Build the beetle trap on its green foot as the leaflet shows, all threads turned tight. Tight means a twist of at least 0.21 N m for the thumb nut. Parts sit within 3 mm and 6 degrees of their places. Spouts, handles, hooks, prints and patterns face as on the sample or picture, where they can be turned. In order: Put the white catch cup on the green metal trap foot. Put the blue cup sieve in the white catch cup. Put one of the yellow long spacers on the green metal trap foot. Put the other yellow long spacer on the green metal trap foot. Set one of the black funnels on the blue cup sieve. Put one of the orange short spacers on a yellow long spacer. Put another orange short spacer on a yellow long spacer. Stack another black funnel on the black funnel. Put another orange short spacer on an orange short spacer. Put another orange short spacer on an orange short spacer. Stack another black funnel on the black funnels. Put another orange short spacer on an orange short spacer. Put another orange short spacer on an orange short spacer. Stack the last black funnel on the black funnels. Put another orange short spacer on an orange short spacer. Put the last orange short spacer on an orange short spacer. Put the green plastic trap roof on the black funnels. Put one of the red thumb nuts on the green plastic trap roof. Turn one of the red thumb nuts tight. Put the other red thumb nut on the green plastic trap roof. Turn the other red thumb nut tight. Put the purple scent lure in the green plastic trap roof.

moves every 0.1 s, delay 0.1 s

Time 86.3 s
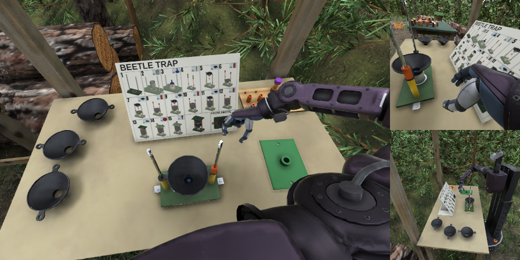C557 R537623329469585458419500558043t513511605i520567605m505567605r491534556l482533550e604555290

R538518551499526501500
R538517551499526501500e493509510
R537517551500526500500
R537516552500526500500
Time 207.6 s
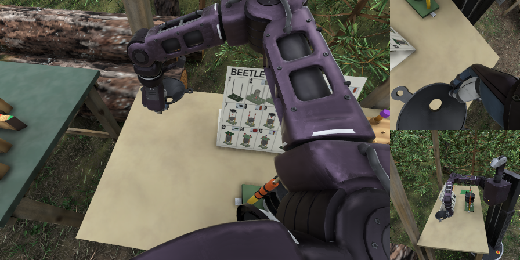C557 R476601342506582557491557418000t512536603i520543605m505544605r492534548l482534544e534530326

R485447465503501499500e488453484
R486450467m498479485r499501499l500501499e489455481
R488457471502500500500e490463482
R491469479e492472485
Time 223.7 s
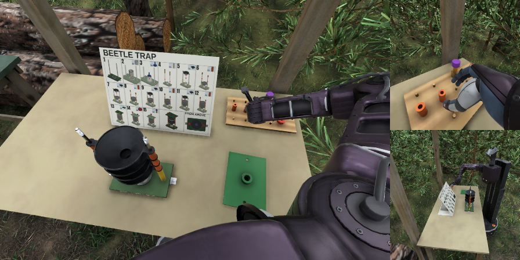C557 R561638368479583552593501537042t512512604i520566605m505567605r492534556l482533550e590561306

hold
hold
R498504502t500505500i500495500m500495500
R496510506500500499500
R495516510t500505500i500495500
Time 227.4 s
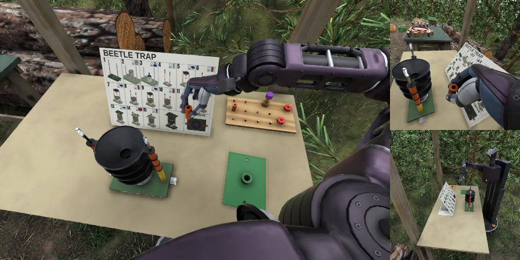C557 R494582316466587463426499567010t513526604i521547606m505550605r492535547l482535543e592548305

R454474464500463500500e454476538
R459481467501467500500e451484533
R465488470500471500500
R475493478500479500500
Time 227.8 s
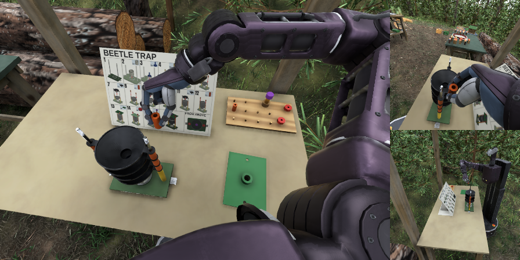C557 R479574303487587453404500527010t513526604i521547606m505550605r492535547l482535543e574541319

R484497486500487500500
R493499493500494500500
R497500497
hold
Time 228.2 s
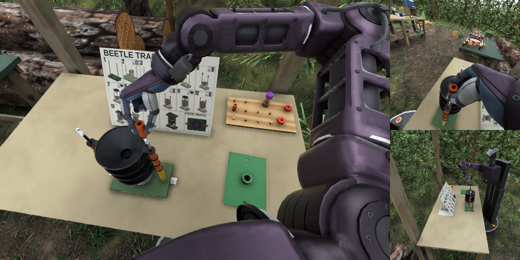C557 R475573299493587451401500515010t513526604i521547606m505550605r492535547l482535543e568541322

hold
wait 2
R499504498501500501500
R499507498502500502500
R499508499
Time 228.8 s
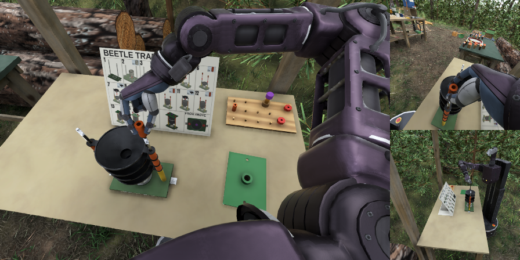C557 R475574299492587452401499515010t513526604i521547606m505550605r492535547l482535543e568542322

R499507499
R499507499
R499507499
R499505499
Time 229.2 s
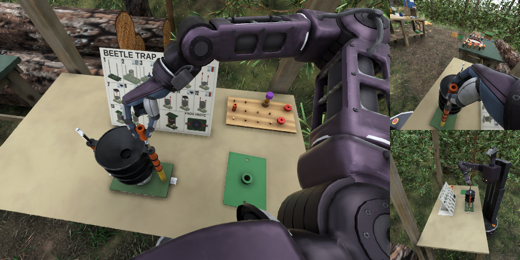C557 R475577299491588453401498515010t513526604i521547606m505550605r492535547l482535543e568543322

hold
hold
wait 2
R500506499
R500512500
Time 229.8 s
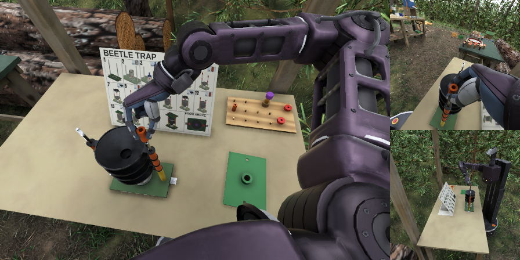C557 R475578299491588453401498515010t513526604i521547606m505550605r492535547l482535543e568544322

R500515500
R500514499t501512497i498493497r499501499
R499509499
hold
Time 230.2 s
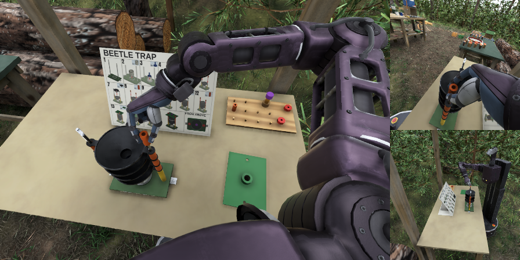C557 R475583299491588453401498515010t514526604i520547606m505550605r492536547l482535543e568547322

hold
hold
R500504499
R500509499
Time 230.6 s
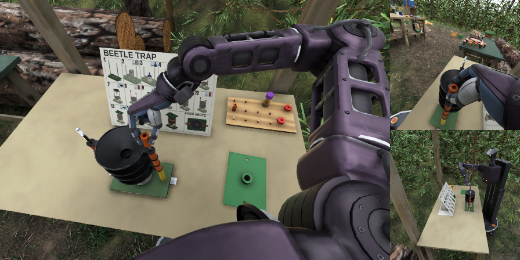C557 R475584299491588453401498515010t514526605i520547605m505550605r491536547l482535543e568547322

R499514498e500504501
R499516498e499504500
R499514499
R499511499
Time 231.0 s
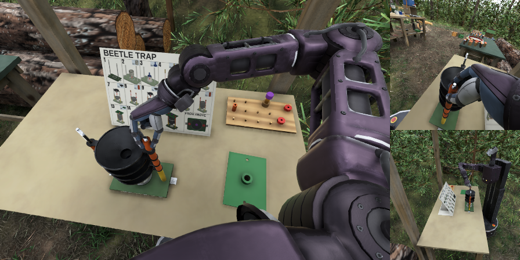C557 R475590299491588453401498515010t514526605i520547605m505550605r491536547l482535543e568549322

hold
R500502499
hold
hold
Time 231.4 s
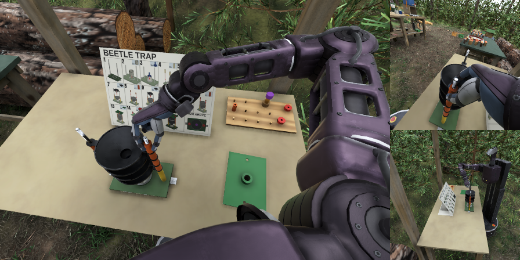C557 R475592299491588453401498515010t514526605i520547605m505550605r491536547l482535543e568550322

hold
Rt500506498i499497499m500498499
Rt500499500i500499500m500499500
Rt500498500i500502500m500502500
Rt500496500i500504500m500504500
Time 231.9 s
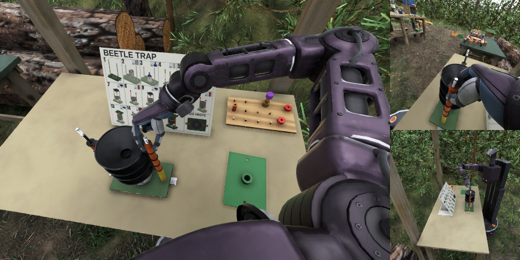C557 R475592299491588453401498515013t513524605i520548606m506551605r491536547l482535543e568550322

R499500499t500490500i500513500m500511500r500500501l500500501
Rt500486499i500519499m500516500r501497503l500499503
Rt499490500i500515500m500512500r500499504
Ri500508500r500498504l501499504
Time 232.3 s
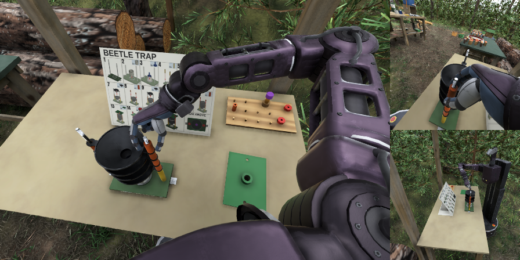C557 R475592299491588453401498515040t513513604i520565605m506565605r492534549l482534545e568550322

Rr500501504l500500503
Rr500499504
Rt500501500r500500504
Rr500500502l500500501
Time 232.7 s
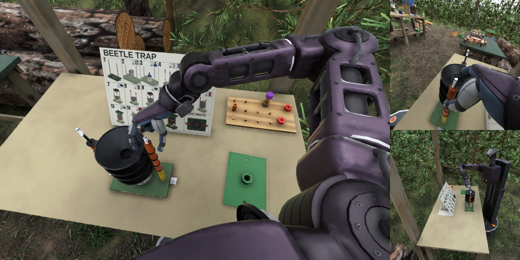C557 R475592299491588453401498515043t513511605i520567606m506567605r492534554l481534548e568550322

Rr500500501
hold
R500496501
R500490504
R503486509
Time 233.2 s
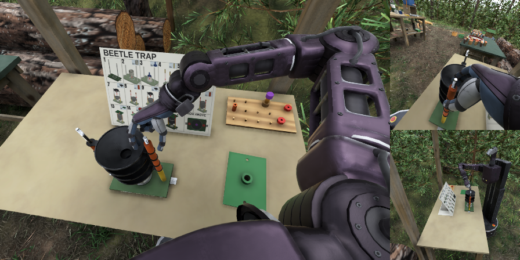C557 R475590300491588453401498515042t513512605i520567606m506567605r492534555l481534549e568549322

R509485513500503500500
R520494516500507500500
R533509518499512500500
R544523520499516500500
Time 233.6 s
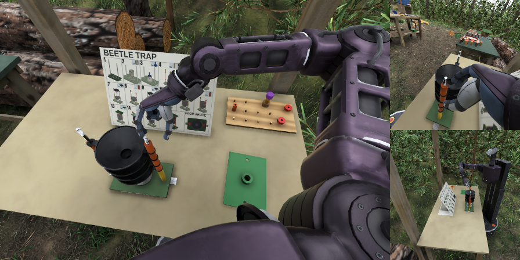C557 R482588306487587453403498524042t513512605i520567606m506567605r492534555l481534549e578549318

R550529522499519500500
R552531523499521500500
R551531525499521500500
R550532529499521500500
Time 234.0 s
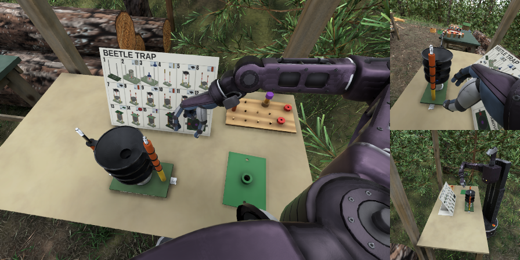C557 R502600316473586457413498550042t513512605i520567606m506567605r492534555l481534549e596553302

R547531534499520500500
R543530539499520500500
R539529543499520500500
R537529546499521500500
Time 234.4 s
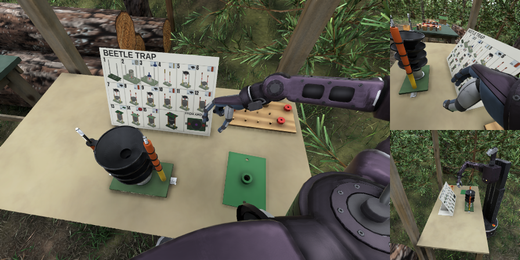C557 R520612332462585465430498572042t513512605i520567606m506567605r492534555l481534549e602553293

R535528548499521501500
R534528548499520501500
R533527548500520501500e492507511
R533527548500521500500
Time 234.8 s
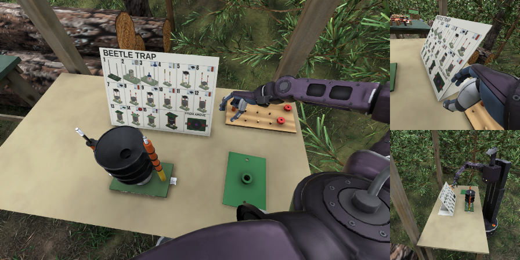C557 R534624351452584475453499588042t513512605i520567606m506567605r492534555l481534549e601556294

R533527549500521500500
R531527547499520501500
R528525543500518501500e485527511
R523520535500515501500e486527509
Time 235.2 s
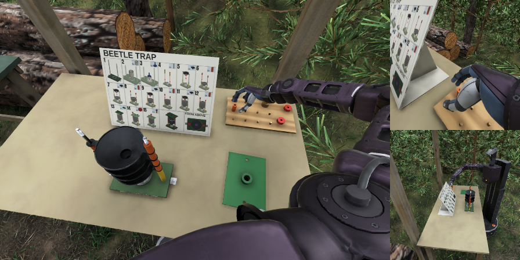C557 R548635370446583488478499598042t513512605i520567606m506567605r492534555l481534549e595564300

R515514523500510500500e489521506
R507507513500506500500e493513503
hold
hold
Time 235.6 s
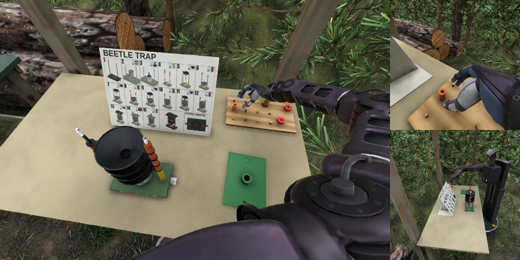C557 R552639377445583493488500599042t513512605i520567606m506567605r492534555l481534549e593569301

hold
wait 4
R498498500
hold
R498499499
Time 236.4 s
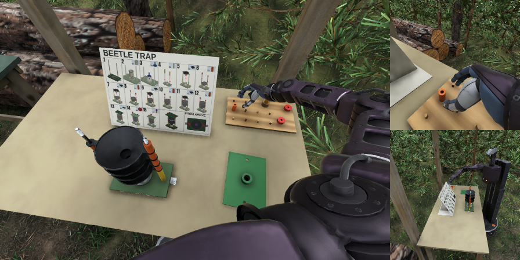C557 R552638377445583494488500599042t513512605i520567606m506567605r492534555l481534549e593569301

hold
hold
R496504499t500505500i499494500m500495500l501499501
R493509499
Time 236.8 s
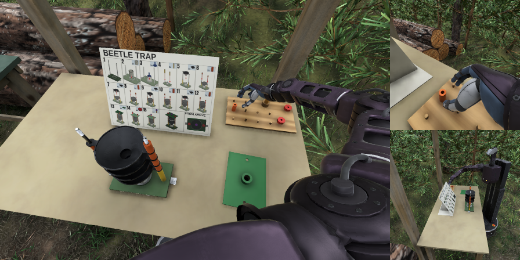C557 R551639377445583494488500599041t513513605i520566606m506566605r492534555l482533549e592569301

R489516499t500505500i500494500
R488519499500501501500t500504500i500494500m500495500
R488518499t500504500i500494500
R490513499t500504500i500494500m500495500
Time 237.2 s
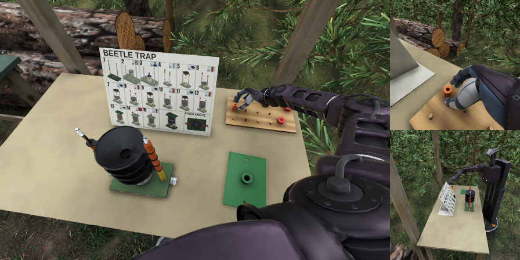C557 R547646377444583494489500599028t513518605i520558606m506559605r492534555l482533550e589575302

R494507499500500499500t500505500i500493500m500495501
Rt500505500i500494500m500495501
Rt500505500i500493500m500495500
Rt500505500i500493500m500494500
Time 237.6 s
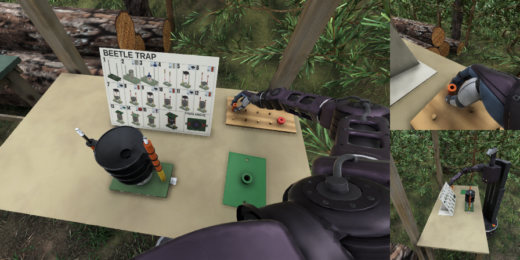C557 R546648377444583494489500599016t513524605i520551606m506554606r492534555l482533550e588576303

Rt500505500i500493500m500494500
Rt500500499i500498499m500494500
Rt500500499
R499498499t500508498i499493498m500498498
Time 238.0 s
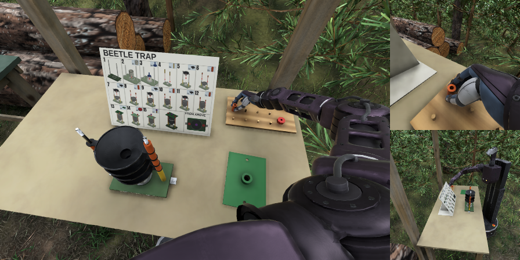C557 R546648377444583494489500599013t512523605i521548606m506549606r492534555l482533550e588576303

R499492499t501514497i498492498m499497498r500500498l500500498
R499483499
R498469499500499500500m499496498r500500497l501500498
R497456498500497500500l501500498
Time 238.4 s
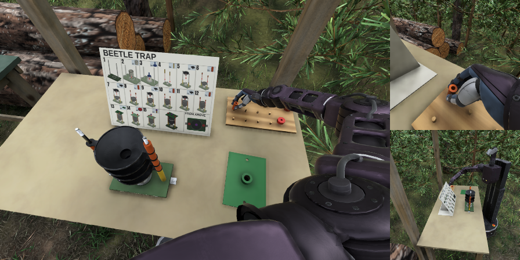C557 R546642377445583494489500599010t512525605i520547606m505549606r492534553l482533548e590571302

R494445496500491500500i499493497m500495497r500500498
R491438494500485500500t502513496i498492497m500494497r500500498l500500498
R488434493500482499500t502514496i498492497r500500498l500500498
R487433493500480499500r500500498
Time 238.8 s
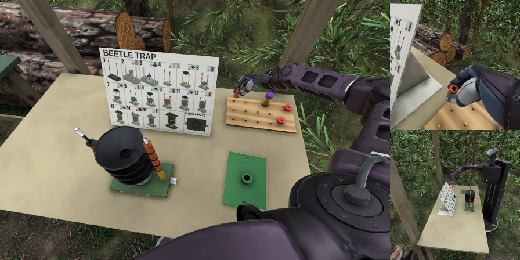C557 R543619375447583485472500596010t512526605i520547606m505549605r492533551l482533546e595560301

R487432493500480499500r500500498l500501498
R486433493500480500500r500500498
R484433492500479500500
R480436489500478500500
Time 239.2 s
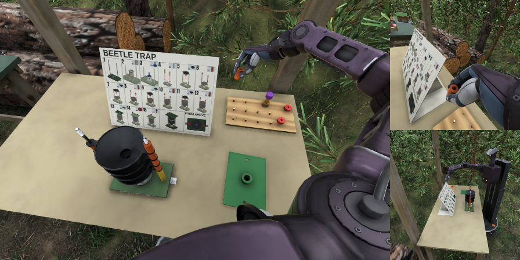C557 R538592372454584471447500585010t512526605i520547606m505549605r492533549l482534544e594554303

R471444483501477499500r500501499l500501499e486485516
R460456475501477499500e486485515
R451472469501478500500
R445486465500479500500
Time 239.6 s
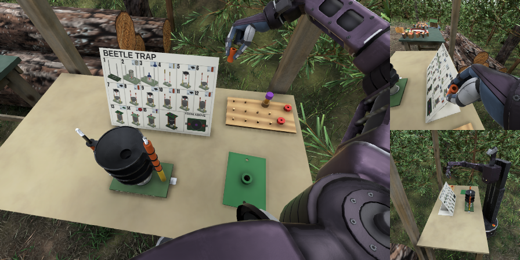C557 R524574363466585460424499564010t512526605i520547606m505549605r492534548l482535543e589549309

R443495463500480500500r499501499
R442499462500480500500
R442500463501480500500e474499519
R441499462501480500500e469497520
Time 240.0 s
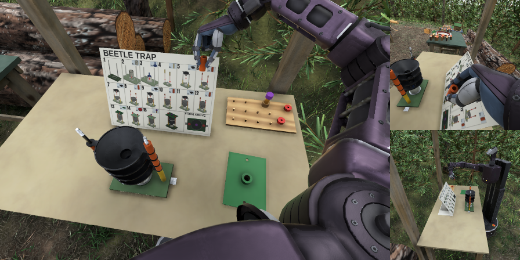C557 R502573348478585453409500541010t512526605i520547606m505549605r491535547l482535543e580549316

R441499462501480500500
R442500462501481500500
R442500462500481500500
R442499462500480500500e450499517
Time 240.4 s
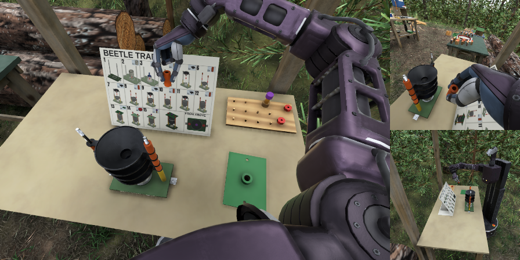C557 R479573333493586449401500514010t512526605i520547606m505549605r491535547l482535543e563549324

R443499462501480500500e445497514
R442500461501481500500e441498511
R443500461501481500500e438500506
R443499462501482501500e434498501
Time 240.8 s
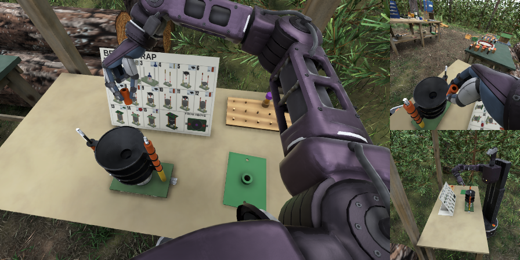C557 R457573318507586450401500487010t512526605i520547606m505549605r491535547l482535543e539548329

R446499464501483501500
R453500468501485500500
R466500476501489500500
R478499484501493500500
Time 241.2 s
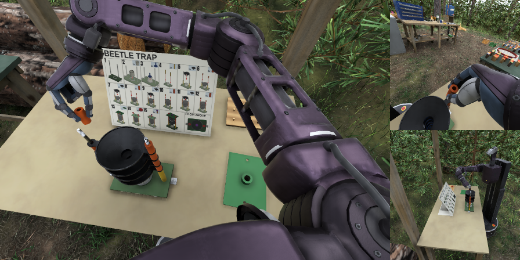C557 R439573306517587453406500466010t512526605i520547606m505549605r491535547l482535543e517548326

R490499492
R497500497500499501500
R500500499
hold
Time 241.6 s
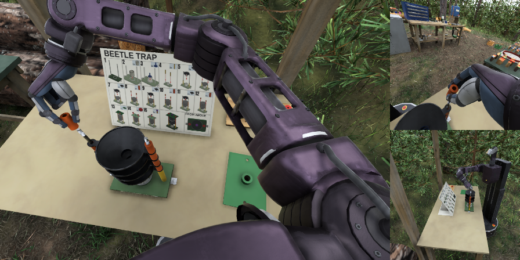C557 R436573305518587454407500463010t512526605i520547606m505549605r491535547l482535543e513548325

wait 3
R500500498
hold
R500500498t501514496r500501499
hold
hold
R500500498501500500500
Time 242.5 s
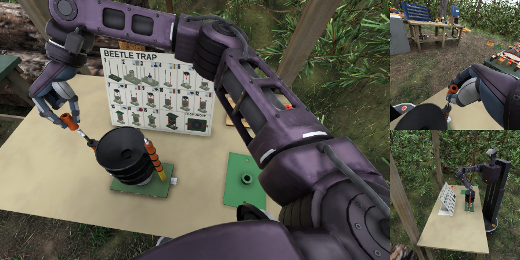C557 R436574304518587454407500463009t512526605i520547606m505549605r491536547l482535543e513548325

R500500498503500500500
R500500498504500501500
R500500498505500501500
R500500498506500501500e506477500
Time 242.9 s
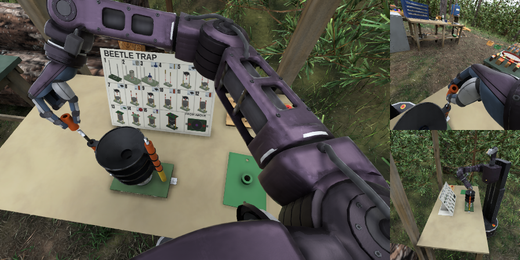C557 R436574304517589457407500463009t512526605i520547606m505549605r491536547l482535543e514547325

R500500498507500501500
R500500499506501501500
R500500498504500501500
hold
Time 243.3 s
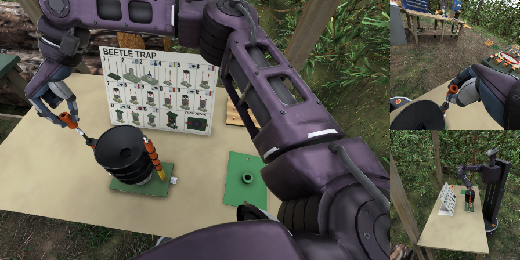C557 R436572304516592465407502464009t512526605i520547606m505549605r491536547l482535543e516539325

hold
hold
R500501499
R499503499
R499505499
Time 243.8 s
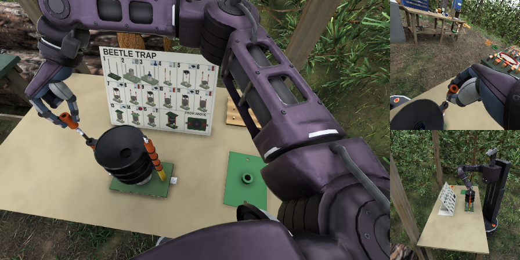C557 R436573304516593466407502463009t512526605i520547606m505549605r491536547l482535543e516540325

R499506498
R500507498
R500507499
R500505499
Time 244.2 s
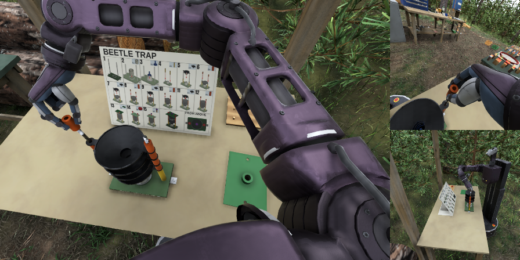C557 R436576304516592465407502463009t512526605i520547606m505549605r491536547l482535543e516541325

hold
hold
hold
R499506499
R499512500
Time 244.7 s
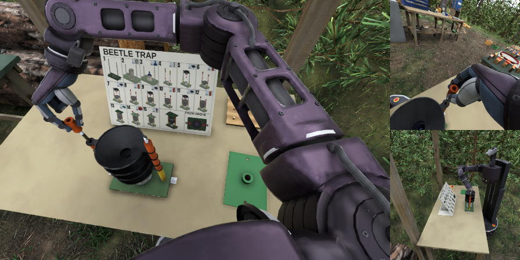C557 R436577304516593466407502463009t512526605i520547606m505549605r491536547l482535543e516542325

R499515500
R500513499
R500508499
hold
